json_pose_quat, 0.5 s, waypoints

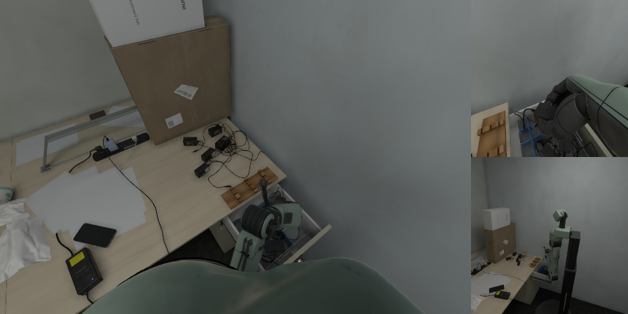R 242 -392 346, 48 -33 -81, -70 -70 -13, 30, tips 20 30 149, 31 80 149, 9 79 150, -13 52 68. Base. Head -39 50. Camera 90 -48 1040, 49 -40 -77, -63 -78 0
{"arm": {"position": [0.242, -0.392, 0.346], "rotation": [0.057, 0.871, -0.384, 0.300], "gripper": 0.030, "thumb": [0.020, 0.030, 0.149], "index": [0.031, 0.080, 0.149], "middle": [0.009, 0.079, 0.150], "ring": [-0.013, 0.052, 0.068]}, "base": [0.000, 0.000, 0.000], "head": [-0.680, 0.881]}

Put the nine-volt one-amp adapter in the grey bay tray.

{"arm": {"position": [0.091, -0.359, 0.325], "rotation": [0.082, 0.858, -0.436, 0.257], "gripper": 0.016, "thumb": [0.023, 0.061, 0.139], "index": [0.029, 0.064, 0.144], "middle": [0.007, 0.066, 0.145]}}
